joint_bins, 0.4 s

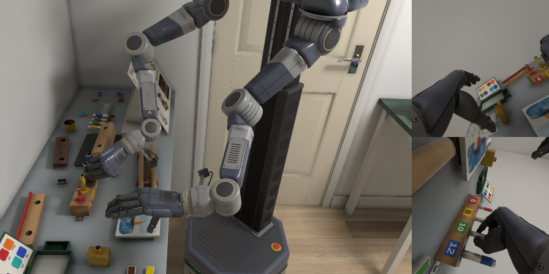R joints 20 58 -123 60 -21 -57 58, 640 -160 68, 62 -63 -47, 74 67 7, 2, tips 15 35 124, 16 58 125, 7 45 63, -10 43 56, -22 42 51. L joints -13 49 72 44 33 -71 -104, 691 147 151, 48 -43 -76, -57 51 -65, 96, tips 15 12 123, 21 -106 124, 4 -106 125, -13 -107 122, -28 -104 102. Torso joints 694. Base. Camera 1025 670 788, -62 -56 -54, -70 71 7

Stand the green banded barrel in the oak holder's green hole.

128 127 129 125 130 134 129 12 127 117 131 127 138 131 128 128 128 128 128 128 128 128 128 128 128 128 128 128 128 128 255 128 128 128 128 128 128 128 128 128 128 128 128 128 128 128 128 128 128 128
